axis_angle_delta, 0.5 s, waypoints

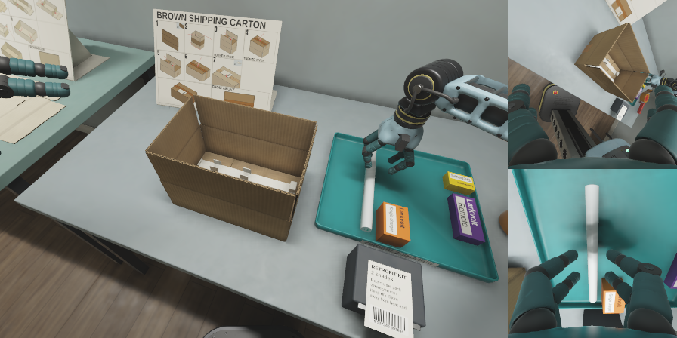R 513 -321 88, -1 0 -100, -34 -94 0, 38, tips 19 -27 131, 19 27 131, -19 27 131, -19 -27 131. L 371 301 330, 33 -47 -82, 28 -78 56, 112, tips 19 87 118, 19 -86 119, -19 -88 118, -19 88 118. Base. Head 0 52. Camera 128 0 547, 62 0 -79, 0 -100 0

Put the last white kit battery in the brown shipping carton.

right position: -0.3 0.1 -6.7; rotation: -0.02 -1.00 -0.06 0.3; gripper: 3.8; index: 0.0 0.0 0.0; middle: 0.0 0.0 0.0; ring: 0.0 0.0 0.0
left position: 0.0 0.0 0.0; thumb: 0.0 0.1 0.0; index: 0.0 -0.2 0.0; middle: 0.0 0.0 0.0; ring: 0.0 0.0 0.0
base: 0.0 0.0 0.0
